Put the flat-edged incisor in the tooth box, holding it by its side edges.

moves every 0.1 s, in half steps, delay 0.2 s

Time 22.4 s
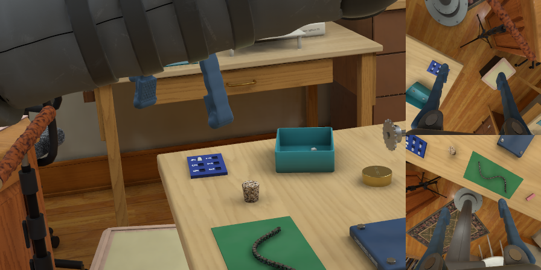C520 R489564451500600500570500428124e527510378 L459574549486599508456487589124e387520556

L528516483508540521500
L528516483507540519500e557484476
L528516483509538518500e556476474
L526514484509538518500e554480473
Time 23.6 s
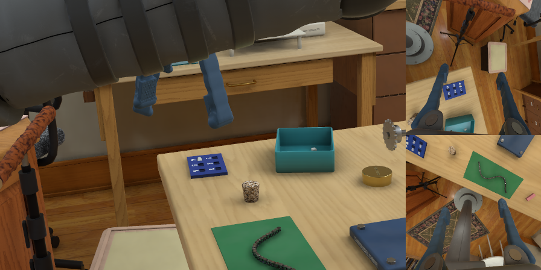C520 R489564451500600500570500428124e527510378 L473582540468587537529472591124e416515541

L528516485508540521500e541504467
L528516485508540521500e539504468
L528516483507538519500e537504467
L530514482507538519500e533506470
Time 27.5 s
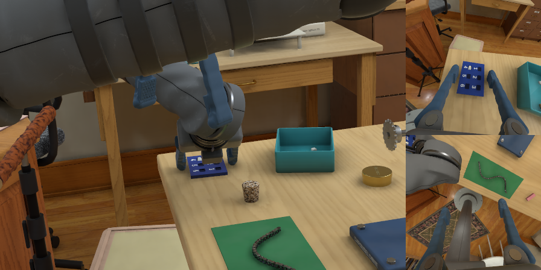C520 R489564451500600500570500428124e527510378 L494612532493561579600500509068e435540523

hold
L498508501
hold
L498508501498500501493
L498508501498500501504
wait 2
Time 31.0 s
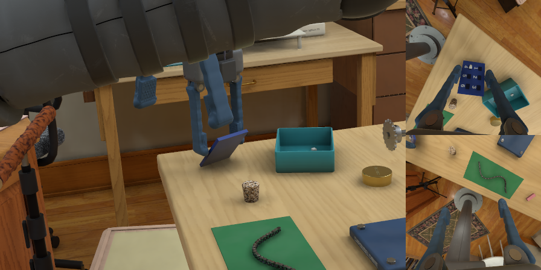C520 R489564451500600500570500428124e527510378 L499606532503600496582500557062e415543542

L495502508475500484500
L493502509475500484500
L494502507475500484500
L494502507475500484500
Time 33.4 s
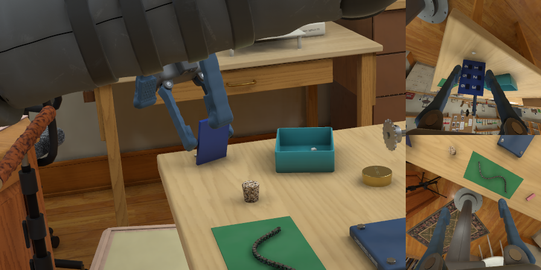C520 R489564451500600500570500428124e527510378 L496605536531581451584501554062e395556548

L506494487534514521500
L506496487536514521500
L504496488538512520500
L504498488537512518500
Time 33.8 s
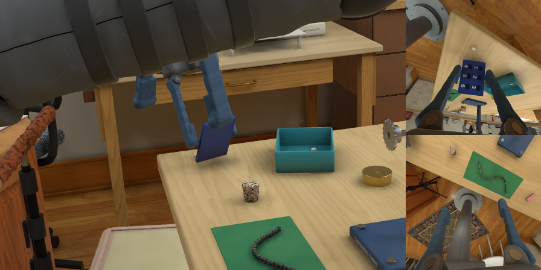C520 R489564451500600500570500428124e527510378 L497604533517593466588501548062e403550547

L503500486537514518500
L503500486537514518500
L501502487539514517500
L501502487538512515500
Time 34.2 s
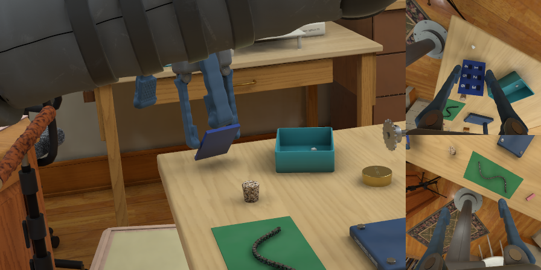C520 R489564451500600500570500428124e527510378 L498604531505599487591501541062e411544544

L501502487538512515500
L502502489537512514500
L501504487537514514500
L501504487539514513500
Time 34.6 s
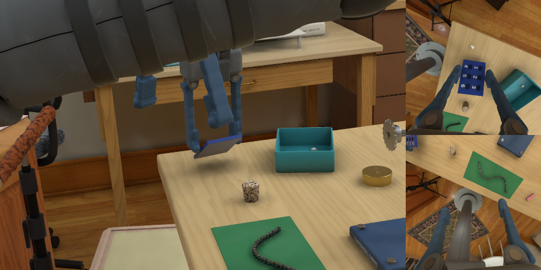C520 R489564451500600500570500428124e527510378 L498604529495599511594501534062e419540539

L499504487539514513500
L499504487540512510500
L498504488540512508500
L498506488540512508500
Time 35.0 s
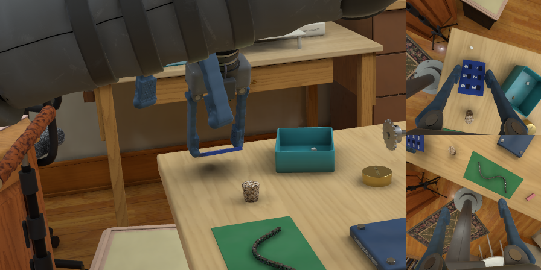C520 R489564451500600500570500428124e527510378 L498605527490593534596501527062e426537533

L498506488540512508500
L496506489540512508500
L496508491540514508500
L496510491540514508500
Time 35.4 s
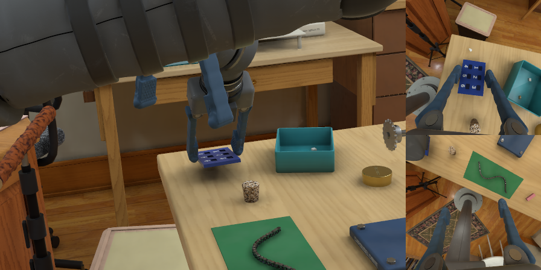C520 R489564451500600500570500428124e527510378 L497606525489582557598500519062e433536527

L497512493538512505500
L497512493534510504500
L496514495525508503500
L497516497514504503500
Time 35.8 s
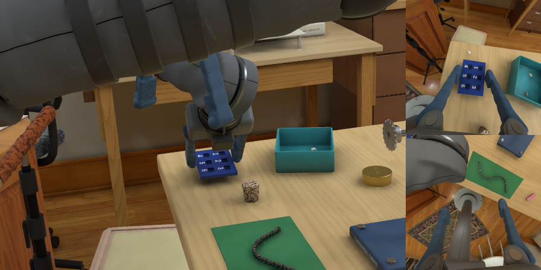C520 R489564451500600500570500428124e527510378 L497608523491566575599500512062e438536519

L497518499
L499518498
L501514497
L502508499
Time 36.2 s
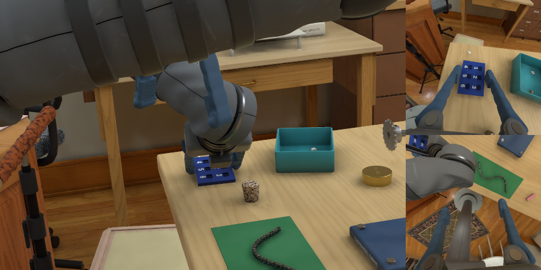C520 R489564451500600500570500428124e527510378 L496611523492561579599501510062e440538517

L500506500
L498506501500500500500
hold
hold
L500500500
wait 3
L500500500500500500513
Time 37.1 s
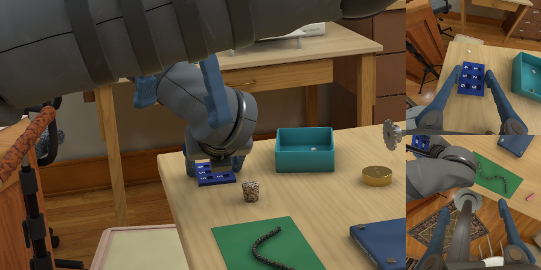C520 R489564451500600500570500428124e527510378 L497612523492561579600500510062e440539516

hold
hold
hold
hold
L500498500
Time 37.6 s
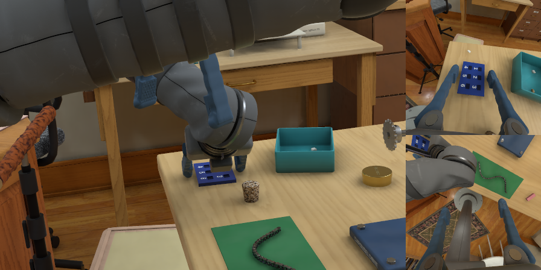C520 R489564451500600500570500428124e527510378 L497612523492561579600500510075e440539516

L498494501498502501500
L499488503497506503500
L498482505496512506495
L499486509493520509500
L498492511490528512491
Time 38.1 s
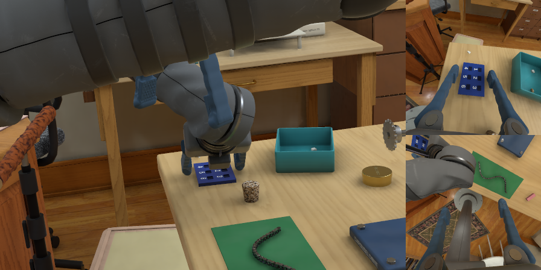C520 R489564451500600500570500428124e527510378 L496610523494562578600502506075e439537518

L497500514489534515500
L498502516487536516495
L498504516487538516500
L498504516486538518496
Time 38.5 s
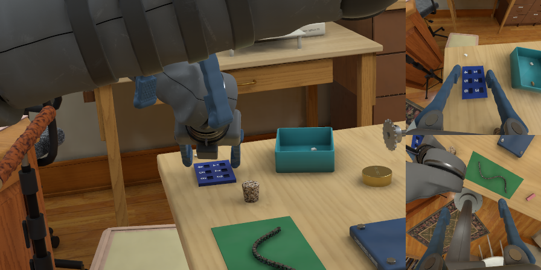C520 R489564451500600500570500428124e527510378 L496609525503567574599510487063e433539526

L495504515486538518500
L495504515486538518496
L495506515487538516500
L495506515487538518497
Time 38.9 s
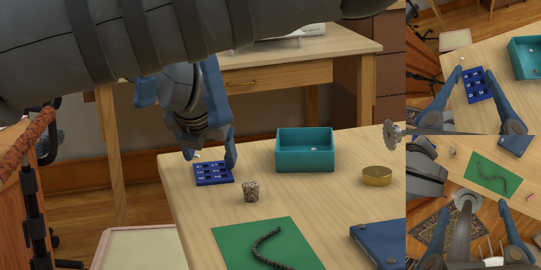C520 R489564451500600500570500428124e527510378 L496609528512574566591518464055e424541535

L495508515486536518500
L495508515486536518496
L493510516486538518500
L493510516487538518497
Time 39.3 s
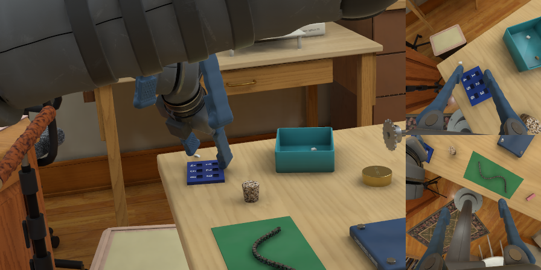C520 R489564451500600500570500428124e527510378 L495610530518581556579523443048e416542541

L492510514486538518500
L492510514486538518497
L492512514486538518500
L491510516487538518496
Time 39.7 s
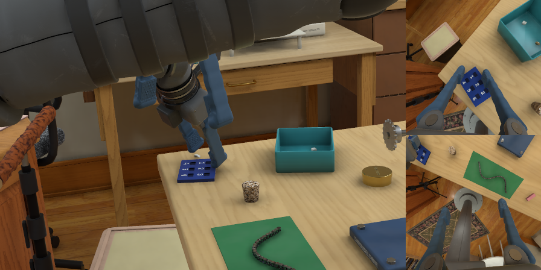C520 R489564451500600500570500428124e527510378 L494610533521587545560524424042e409542545

L493510516487536518500
L491510516486536520497
L492510514486538520500
L492508514486538518496
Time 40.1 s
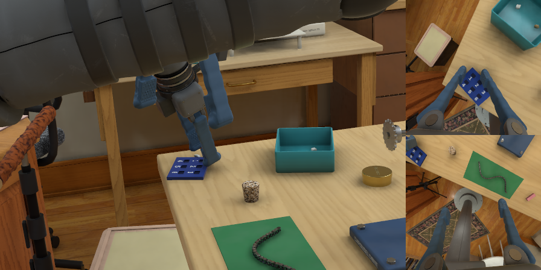C520 R489564451500600500570500428124e527510378 L493611535520592533539523411035e404542548

L492508514486538518500
L493506516486536518497
L493506516487536518500
L492504514487538516496
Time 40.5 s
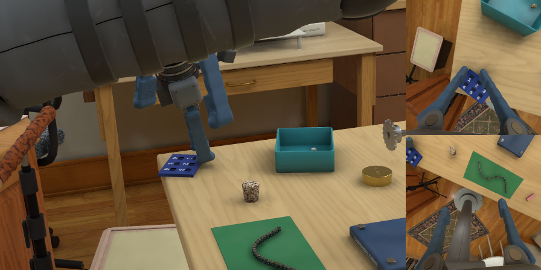C520 R489564451500600500570500428124e527510378 L492612538515597519512517402028e402543549

L492504514487538516500
L492502514485538516500
L492502514487536516500
L494502511487534516496
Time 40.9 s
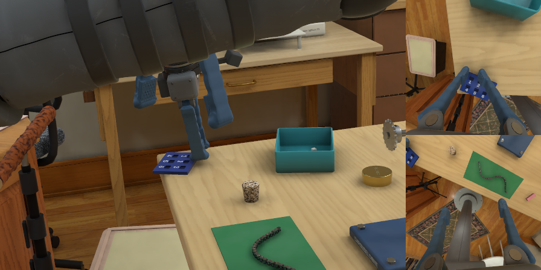C520 R489564451500600500570500428124e527510378 L491612540509599509491510401024e402543549

L495502508490526512500
L497500508493520509500
L498500505496512506500
L499500503
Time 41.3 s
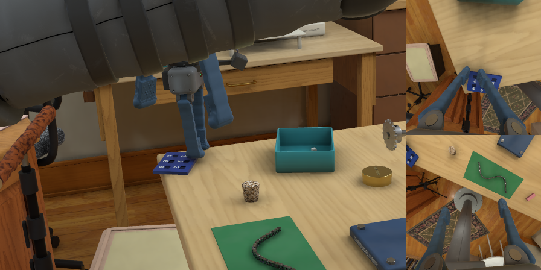C520 R489564451500600500570500428124e527510378 L489613542502600501473501404020e405544547

hold
hold
L500496500502500499520
L497492499502500499533
L492490495500498500500
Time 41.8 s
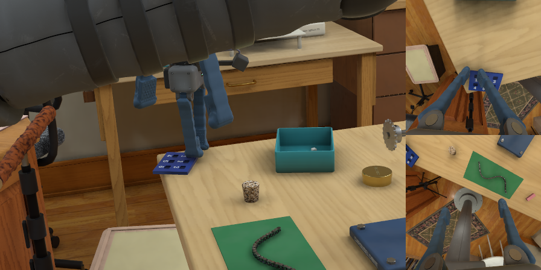C520 R489564451500600500570500428124e527510378 L489613542501600500470500404020e406543547

L481490490501498502540
L469492482501496502526
L458496475500496500534
L455498472498494501500
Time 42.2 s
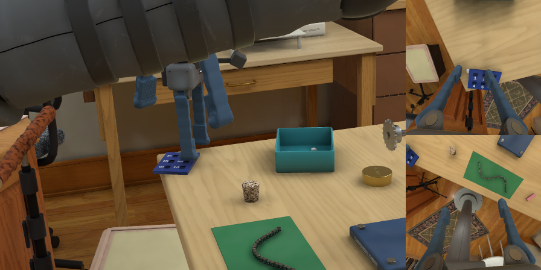C520 R489564451500600500570500428124e527510378 L487611541500600501471501404075e403542548

L455502472498494501512
L468504478
L478510487
L491510493
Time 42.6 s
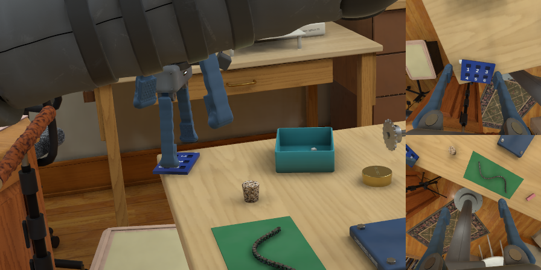C520 R489564451500600500570500428124e527510378 L480611536501600501474501403106e397542551

L495510498
hold
hold
hold
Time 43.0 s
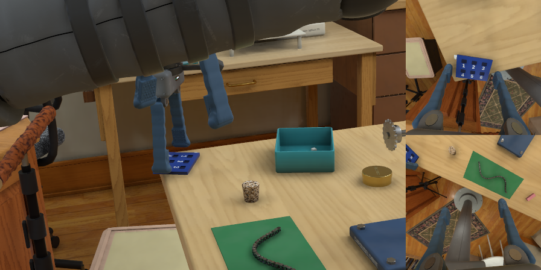C520 R489564451500600500570500428124e527510378 L478612535500600501475501403106e396543552

hold
L500504500
L502508499
L501510497
L500508500
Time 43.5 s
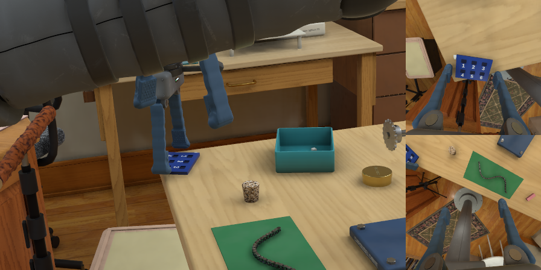C520 R489564451500600500570500428124e527510378 L478613535500600500475500403106e396543551

L500506500
L500506500
L500504500
L500504500
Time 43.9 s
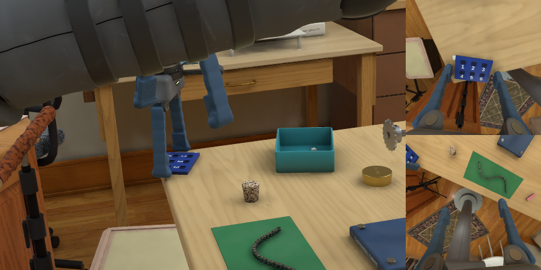C520 R489564451500600500570500428124e527510378 L478614535500600500475500403106e396544551

hold
L500504500
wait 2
L500506500
L500500500
hold
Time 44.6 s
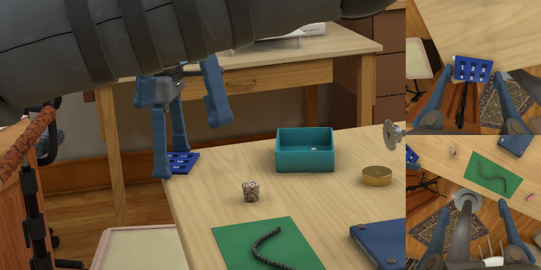C520 R489564451500600500570500428124e527510378 L478615535500600500475500403106e396544551

hold
hold
hold
hold
L500500500500500500479
L500498500
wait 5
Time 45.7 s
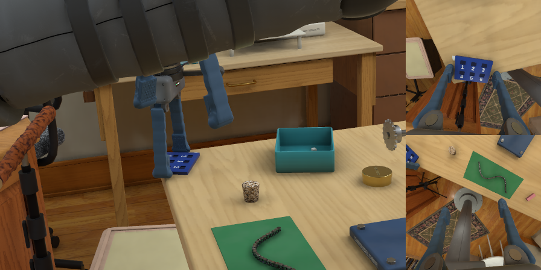C520 R489564451500600500570500428124e527510378 L478614535500600500475500403086e396544551

hold
hold
hold
L499508498
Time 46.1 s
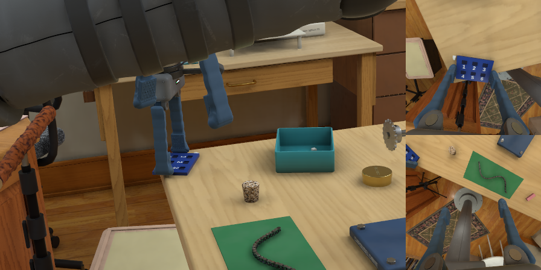C520 R489564451500600500570500428124e527510378 L478613535500600500475500403085e396544551

L500508494
L501508485
L502508478
L507508474501496502500
L513508472501492502500
L523508472500486500500
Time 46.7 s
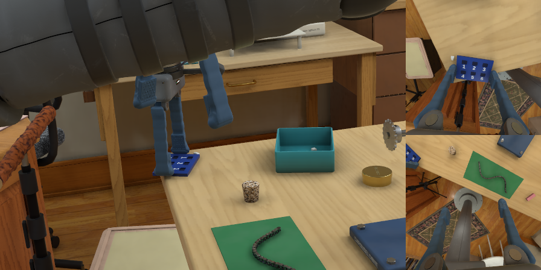C520 R489564451500600500570500428124e527510378 L478613533500600500475500403085e397544551

L532508473500480500500
L538508475500476500500
L539508474500476500500
L539508474500476500500
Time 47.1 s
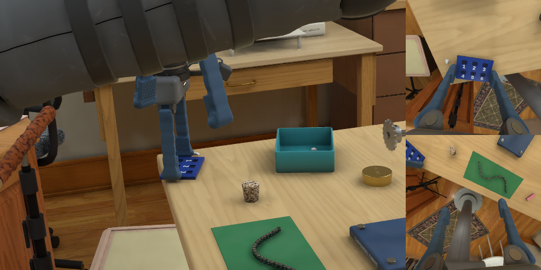C520 R489564451500600500570500428124e527510378 L483613528500600500484500401085e403543548

L540508476500476500500
L540508476500476500500
L534508478500478500500
L528508483500484500500
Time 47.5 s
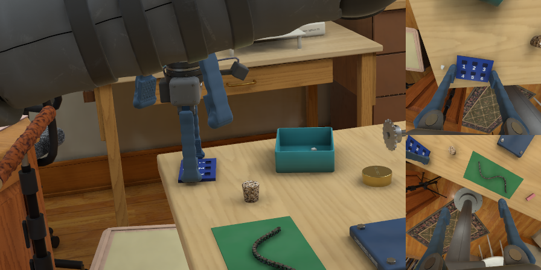C520 R489564451500600500570500428124e527510378 L490613524500600500498500400085e410542545

L518508487500488500500
L512508491
hold
hold
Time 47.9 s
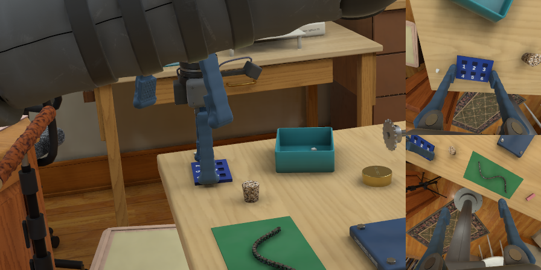C520 R489564451500600500570500428124e527510378 L494613522499600500508500400085e414542542

hold
L499502498
L500494500
L499482503500502500500
L497472510500504500490
L492474529500510500479
